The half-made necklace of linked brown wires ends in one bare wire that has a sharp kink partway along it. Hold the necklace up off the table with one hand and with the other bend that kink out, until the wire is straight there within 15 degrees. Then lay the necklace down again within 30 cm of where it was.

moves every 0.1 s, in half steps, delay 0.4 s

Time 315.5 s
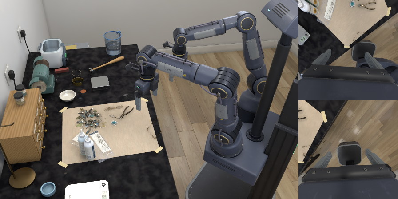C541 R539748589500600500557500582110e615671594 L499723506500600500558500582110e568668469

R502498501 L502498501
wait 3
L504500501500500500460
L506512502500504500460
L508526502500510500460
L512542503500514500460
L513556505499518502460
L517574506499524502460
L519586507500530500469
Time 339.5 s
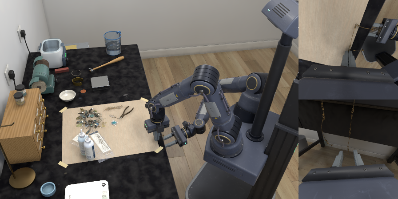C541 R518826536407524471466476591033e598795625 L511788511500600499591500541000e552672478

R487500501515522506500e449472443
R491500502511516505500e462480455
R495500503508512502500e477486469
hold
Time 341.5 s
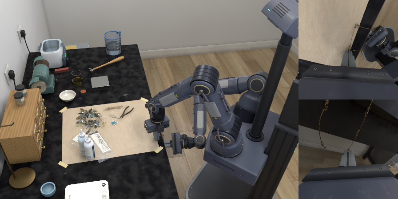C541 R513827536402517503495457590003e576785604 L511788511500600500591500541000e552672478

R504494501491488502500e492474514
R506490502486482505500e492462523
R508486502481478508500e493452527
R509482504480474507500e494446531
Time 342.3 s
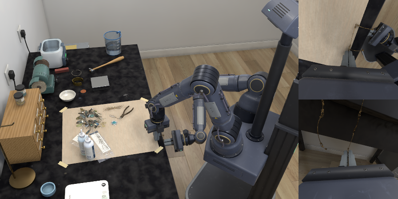C541 R514825536402513487483467593003e575777609 L511788511500600499591500541000e552672478

R518458509478476505500 L504478491
R520454509476482498500 L504474493501504502500
R520452509474486489500 L500474492503508505500
R516448508473488485500 L499468487504512507500
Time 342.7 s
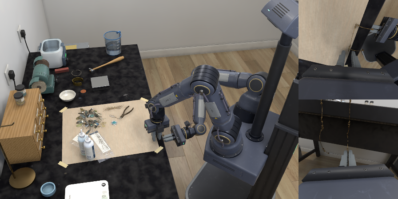C541 R517819538406505466466481592003e576769617 L511788510500600499591500541023e552672478

R515442506473490485500 L498458485506516510500
R513436505473490485500 L494446482507522512500
R510430503472490487500 L493438480509524513500
R508424500471490486500 L489432480511526515500
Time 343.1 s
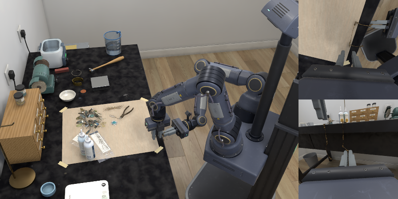C541 R521809540411502454454499589003e581761627 L511782508498600501593502538023e557670474

R506420500471490484500 L488432482511526515500
R502414499473492485500 L486432484509526515500
R497406495473494483500 L484430483509526515500
R487404486472496482500 L484432483509526515500
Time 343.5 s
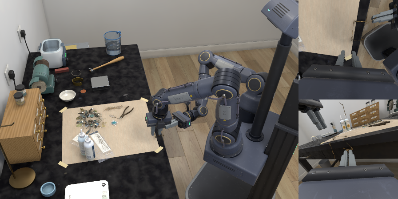C541 R523795541415502447449523583003e586751634 L509770504490599508597508522023e570668468

R475404477472498482500 L484434483509526515500
R466406473472498482500 L485432486509528515500
R461406469473498483500 L487430488511528515500
R459410469474498481500 L488430491511526515500
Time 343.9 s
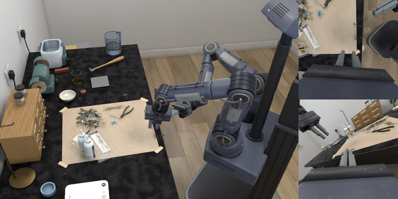C541 R522773539418501442450549571002e592736638 L505754500480596519598520502023e584668462

R457412468474498481500 L491430494509526515500
R453412467472498480500 L492428498509526515500
R449414464472498482500 L491428504509526515500
R449418464479500486500 L487430509509526513500
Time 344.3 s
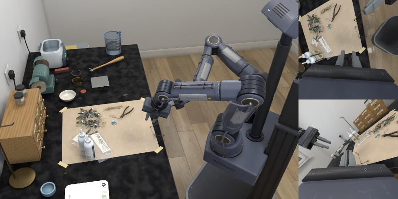C541 R513754533419501441458569559003e591724634 L502739498475592531594531484023e590669458

R449416466486500490500 L484430514511526513500
R451414467493500494500 L481430516511528515500
R452414469496500499500 L481428518511528515500
R455420474 L483430518511526515500
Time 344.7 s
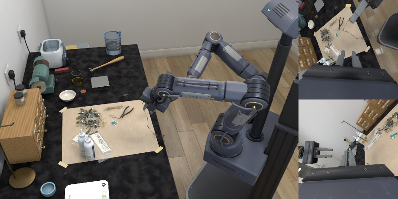C541 R503738526420500440467583544003e588718628 L500726498473587540586541470023e592670456

R460426479 L485432519509524515500
R467436483 L492440516507522512500
R472448487 L496450515508520510500
R480460491 L499460512506514508500
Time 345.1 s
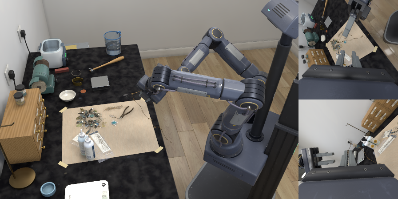C541 R491718518420500440470587540004e585704614 L494709502473580554572554456023e587670457

R489472495 L502472509505510505500
R497484497 L504484507
hold
hold
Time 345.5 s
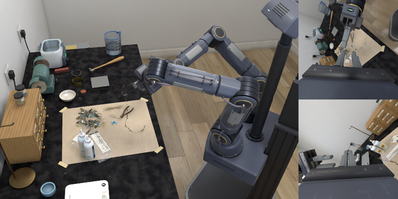C541 R484707515420500440470587540003e585699608 L493699504476575561561561449023e584670458

hold
hold
hold
R506498502
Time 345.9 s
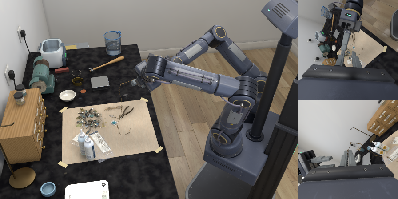C541 R483704514420500440470587540003e585697605 L493696505476574563559562448023e583670458

L504500499
R504498501
hold
hold
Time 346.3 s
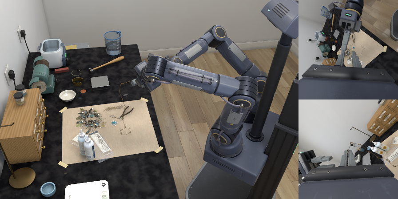C541 R483705514420500440470587540003e585697605 L493696505476574563559562449023e583669458

hold
hold
L504496501
R504492501 L504492501
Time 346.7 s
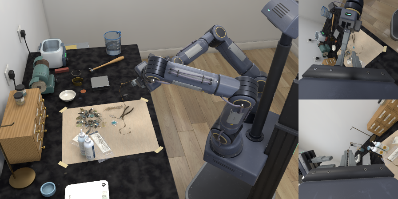C541 R483705515420500440470587540003e585697605 L493696505476574563559562449023e583670458

R504482501e500484500 L504482501e499484502
R502472501e498472499 L502472501e499468502
R502460501e498462499 L502462501e500458500
R504452501e501456498 L504452501e499458502
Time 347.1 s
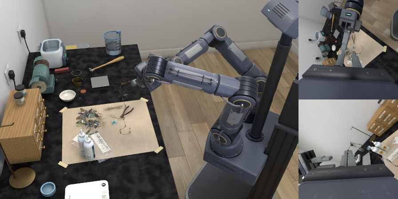C541 R483704515420500440470587540003e586697605 L493696505476574563559562449023e583670458

R504446501e503452497 L504446501e498458501
R504448501e503452497 L504448501e498458501
R504454499e501456498 L502454501e499458502
R504456499e498460499 L502458501e499458502
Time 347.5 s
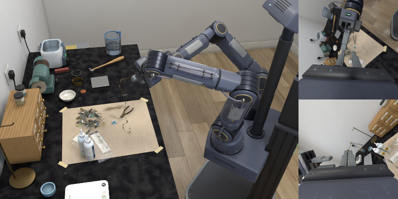C541 R483698515420500440470587540003e585691605 L493689505476574563559562449023e583664458

R504456499e498460499 L504456501e500458500
R502456501e500458500 L504456501e500458500
R504454501e500458500 L504454501e500458500
R504458501e498460499 L504458501e500458500
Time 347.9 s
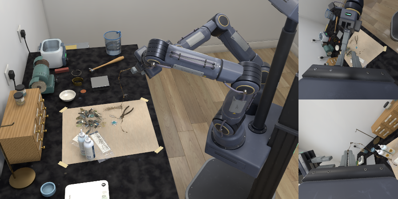C541 R483686515420500440470586540003e586679604 L493678505476574563559562449023e582653459

R504458501e498460499 L504458501e500458500
R502458501e498460499 L504458499e500458500
R504456501e500458500 L502456499e499458502
R504456499e500460500 L504456501e499458502
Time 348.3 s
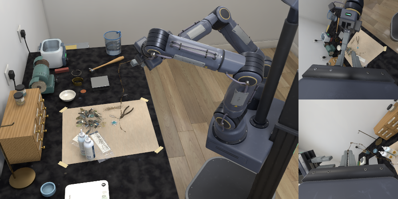C541 R483677515420500440470587540003e586670604 L493668505476574563559562449023e582644459

R504458501e498462499 L503458503e500458500
R504458501e498460499 L504458501e500458500
R504458501e498460499 L504458501e500458500
R504464499e495466503 L504466501e502460501
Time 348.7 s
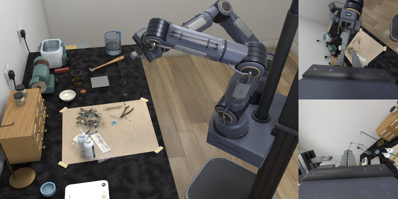C541 R483668515420500440470587540003e586661604 L493659505476574563559562449023e582634459

R504476501e493476504 L504476501e502466499
R502486501e495488503 L502486501e502480501
Re498498499
hold
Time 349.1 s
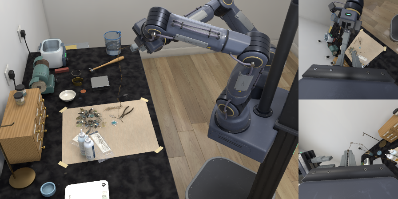C541 R483660515420500440470586540003e586652605 L493651505476574563559562449023e583626459

hold
hold
R504498501
hold
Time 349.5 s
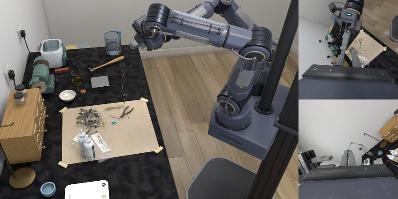C541 R483659514420500440470587540003e585651605 L492650505476574563559562449023e583623459

hold
hold
hold
hold
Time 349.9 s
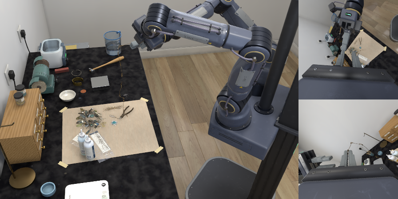C541 R483658514420500440470587540003e585651605 L493650505476574563559562449023e583623459

hold
hold
hold
hold
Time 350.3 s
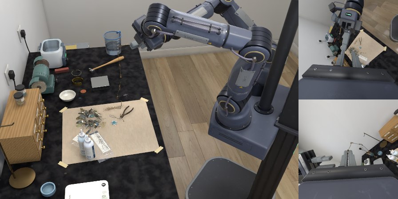C541 R483659515420500440470587540003e585651605 L493650505476574563559562449023e583623459

hold
hold
hold
hold
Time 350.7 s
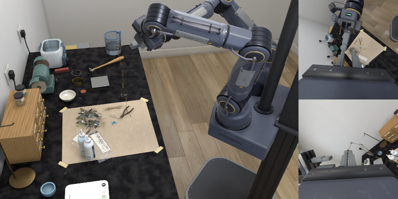C541 R483659515420500440470587540003e585651605 L493650505476574563559562449023e583623459

hold
hold
L505502503499498510500
L504506507496498522500
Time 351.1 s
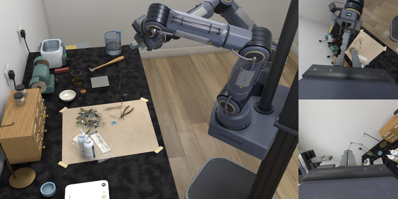C541 R483658515420500440470587540003e585651605 L493650505476574563559562449023e583623459

L503510513494496530500
L499516518495494534500
L499516520496496532500
L499516518495496528500
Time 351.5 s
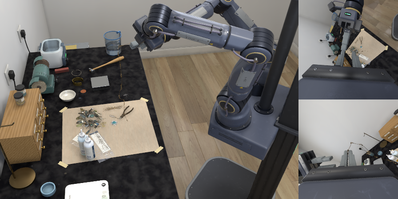C541 R483658514420500440470587540003e585651605 L493651506470573562555566448023e586624456

L498514516497496518500
R504498501 L497510512499498510500
L496506507499500504500
L498504506
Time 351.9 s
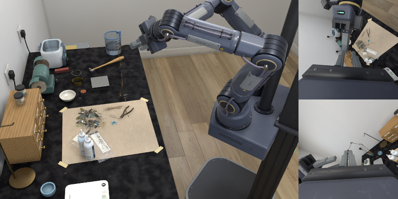C541 R483658515420500440470587540003e585651605 L492654509454567558542574447023e592626452

hold
hold
hold
hold
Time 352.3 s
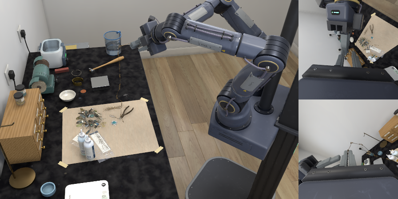C541 R483658515420500440470587540003e585651605 L490657512449565557537576447023e594627451

hold
hold
L504500501
L504500499500500500478
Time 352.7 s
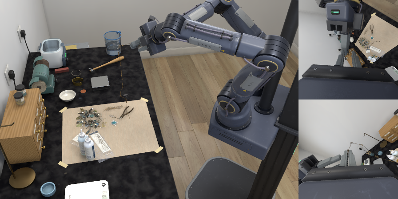C541 R483658515420500440470587540003e585651605 L490657512449565557537576447023e594627452

hold
hold
hold
hold
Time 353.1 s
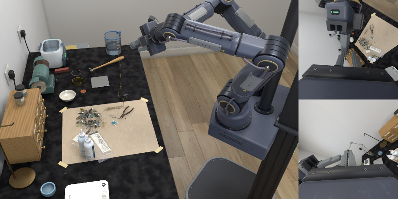C541 R483658515420500440470587540003e585651605 L490657512449565557538576447023e594627452

hold
hold
hold
hold
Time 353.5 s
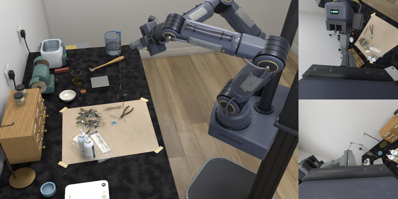C541 R483658515420500440470587540003e585651605 L490657512449565557538576447001e594627452

hold
R504500501490500491500
R503500503480500482500
R501502502467498475500
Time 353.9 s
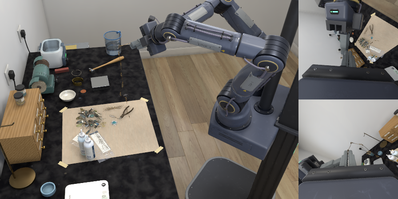C541 R483658515420500440470587540003e585651605 L490657512449565557538576447000e594627452

R501502502457498468500
R501504502451500465500
R504504501451500465500
R504504501453498465500
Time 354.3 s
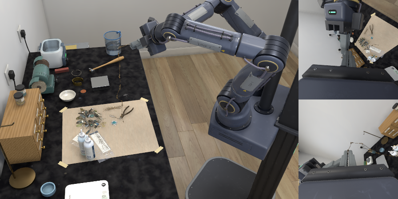C541 R483659515420501440478592531003e585651605 L490657512449565557538576447000e594627452

R504504501453498465500
R504504501453500465500
R504504499452500463500
R504504499452498463500
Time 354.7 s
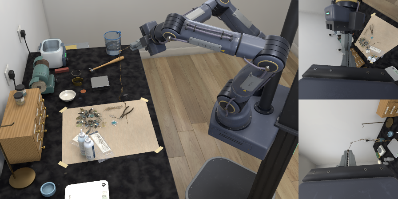C541 R483660515421500439503600496003e583655608 L490657512449565557538576447000e594627452

R504502499453498465500
R504502499463500474500
R504500499472500480500e490528508
R504500499486500490500
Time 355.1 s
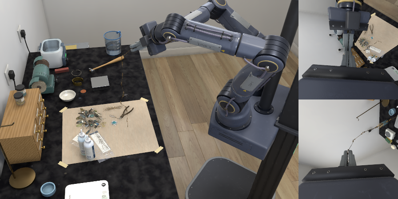C541 R483662515421501438530588463003e581660610 L490657512449565557538576447000e594627452

R504498501
R504498501500500500500
hold
hold
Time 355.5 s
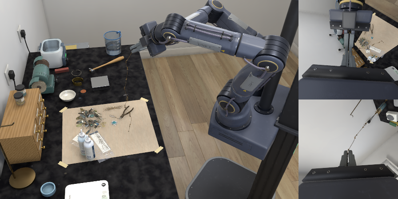C541 R483663514422500438545569443003e579666612 L490657512449565557538576447000e594627452

hold
hold
L504498501500500500526
hold
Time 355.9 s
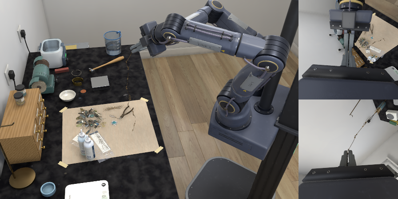C541 R484663514422500438545569443003e578667612 L490657512449565557538576447000e594627452

hold
hold
hold
hold
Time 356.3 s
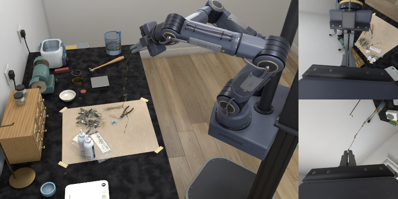C541 R483663514422500438545569443003e578667612 L490657512449565557538576447000e594627452

hold
hold
hold
hold
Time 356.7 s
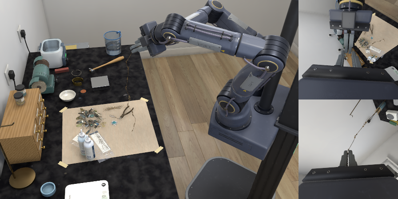C541 R483663514422500438545569443003e578667612 L490657512449565557538576447027e594627452

hold
hold
hold
L507496498
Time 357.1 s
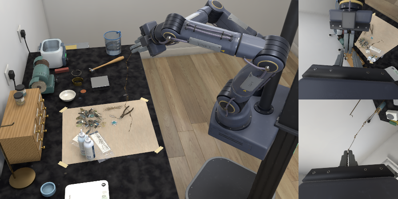C541 R483663514422500438545569443003e578667612 L490657512449565557538576447027e594627452

L507492496
L510488492
L513484489
L515486489
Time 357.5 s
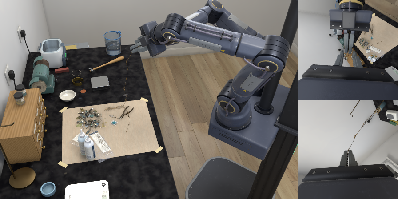C541 R483663514422500438545569443003e578667612 L490657512449565557538576447027e594627452

L513488491
L510492494
hold
hold
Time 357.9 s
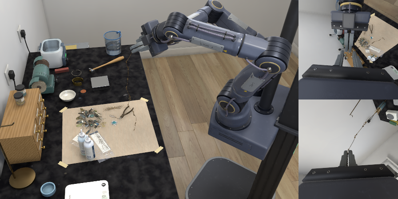C541 R483663514422500438545569443003e578667612 L492655510449565557538576447027e595627451

hold
R506506493506500500500 L507492496
R509516488516500500500 L513484489
R515526481527498501500 L519476482
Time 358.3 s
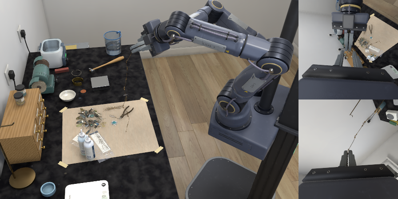C541 R483663514422500438545569443003e578667612 L493654509449565557538576447027e596628450

R516536479533498498500 L524474477
R514546477535498499500 L530466471
R512554476535498499500 L533460467
R508562475537498499500 L536456466
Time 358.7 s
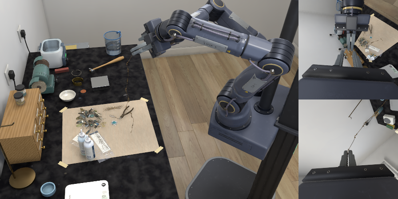C541 R484665512422505438545573449003e579663610 L494652507449565557538576447027e597628450

R506564477537500499500 L534458465
R501568480537500499500 L531464469
R496568483537500499500 L527470476
R487568486537498499500 L521476483
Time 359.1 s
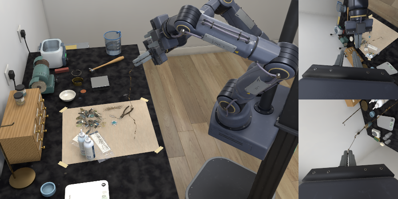C541 R486678506423523440547584473003e585646596 L501643500449565557538576447027e603631447

R480566489537498499500 L516482488
R475562493535496499500 L510490494
R473560499534492496500
R475562508532488496500
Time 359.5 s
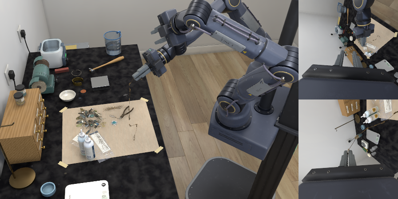C541 R485691503424537447547588494003e587641582 L506637494449565557538576447027e605632446

R478564513532484496500
R481566518532482496500
R482564520530482495500
R483562525530482495500
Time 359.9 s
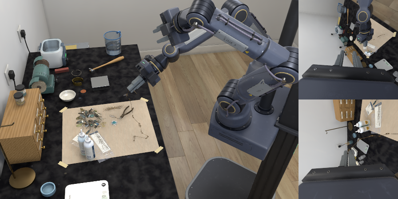C541 R479706501428553455548585523003e589643551 L507636493449565557538576447027e606632446

R482562528530482495500
R482560528530482495500e472554480
R486560529530482495500
R491562527530482495500
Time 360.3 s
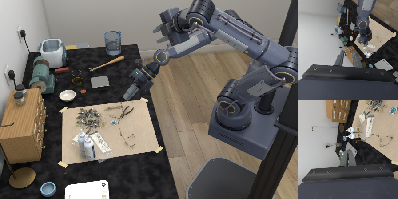C541 R474721505436565459546575548003e582652545 L507636493449565557538576447027e606632446

R493564527530480495500
R497562526528478497500
R501562527527478499500
R503562528523474500500
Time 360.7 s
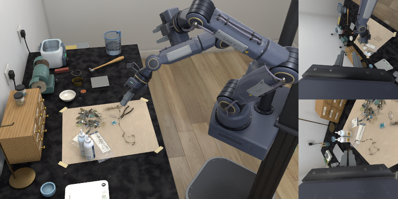C541 R471734511444576467540559570004e577663542 L507636493449565557538576447027e606632446

R507564529520470501500 L504498499
R508560531520470503500
R513558530520470503500
R518560527520470501500
